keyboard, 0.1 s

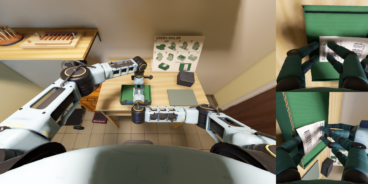R 7 544 323, 2 56 83, 0 -83 56, 62, tips 18 -47 128, 19 30 130, -19 32 131, -19 -47 129. L 6 574 401, 0 100 -1, -1 -1 -100, 18, tips 19 19 132, 19 -15 131, -19 -16 131, -19 20 132. Base. Head 0 58. Camera 1525, 0 85 53, 100 0 0

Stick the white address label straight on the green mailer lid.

R> x19 thumb 0 9 0 index 0 -10 -3 middle 0 -10 -3 ring 0 13 -1 L> z5 thumb 0 -2 -1 ring 0 -1 -1
